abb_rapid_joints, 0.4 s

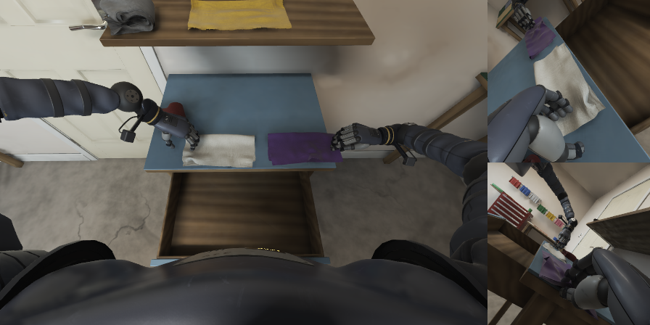R joints 58 52 -100 43 0 95 50, 473 -329 810, 0 71 -70, -1 70 71, 0, tips 15 42 125, 21 59 125, 4 55 127, -13 52 122, -28 51 109. L joints 96 51 -126 99 -58 40 114, 471 212 829, 0 11 -99, 0 99 11, 50, tips 15 -14 125, 21 -79 126, 4 -80 126, -12 -80 122, -27 -82 109. Torso joints 684. Base. Head 0 62. Camera 114 0 1376, 47 0 -88, 0 -100 0
T_ROB_R: MoveAbsJ [57.6,51.5,-100.2,42.7,0.1,94.7,49.5], vmax, fine, tool0;
T_ROB_R: g_MoveTo 0.0;
T_ROB_R: Set_thumb [15.0,41.7,124.7];
T_ROB_R: Set_index [20.8,58.7,125.1];
T_ROB_R: Set_middle [3.6,54.7,126.6];
T_ROB_R: Set_ring [-12.6,51.6,121.9];
T_ROB_R: Set_little [-27.9,51.5,109.4];
T_ROB_L: MoveAbsJ [96.3,51.4,-126.2,98.9,-57.8,39.8,114.4], vmax, fine, tool0;
T_ROB_L: g_MoveTo 50.1;
T_ROB_L: Set_thumb [15.1,-14.2,124.5];
T_ROB_L: Set_index [21.0,-79.1,125.6];
T_ROB_L: Set_middle [4.0,-79.6,125.6];
T_ROB_L: Set_ring [-12.2,-79.7,121.9];
T_ROB_L: Set_little [-27.2,-81.6,109.2];
Set_torso [684.0];
Set_base [0.0,0.0,0.0];
Set_head [-0.1,61.9];

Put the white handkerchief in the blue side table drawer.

T_ROB_R: MoveAbsJ [57.5,51.3,-100.3,42.2,0.1,94.9,49.6], vmax, fine, tool0;
T_ROB_R: Set_thumb [16.3,57.8,118.6];
T_ROB_R: Set_index [20.4,51.2,122.6];
T_ROB_R: Set_middle [4.2,47.5,123.5];
T_ROB_R: Set_ring [-12.3,50.2,121.4];
T_ROB_L: MoveAbsJ [94.7,50.8,-126.2,98.0,-57.9,38.8,113.7], vmax, fine, tool0;
T_ROB_L: Set_thumb [14.8,-14.0,124.5];
T_ROB_L: Set_index [21.0,-79.1,125.5];
T_ROB_L: Set_middle [4.1,-79.6,125.6];
T_ROB_L: Set_ring [-12.2,-79.9,121.9];
T_ROB_L: Set_little [-27.2,-82.0,109.1];
Set_base [0.1,0.0,0.0];
